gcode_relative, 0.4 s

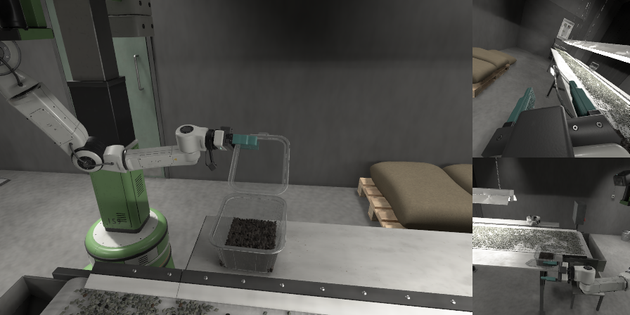R 158 663 1064, 5 100 -3, 84 -3 54, 70. Camera 1013 731 1406, -90 -13 -42, -14 99 -2

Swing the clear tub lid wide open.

G91 G1 X-8.8 Y0.0 Z-44.0 A-0.4 B-9.9 C0.2 S70.2
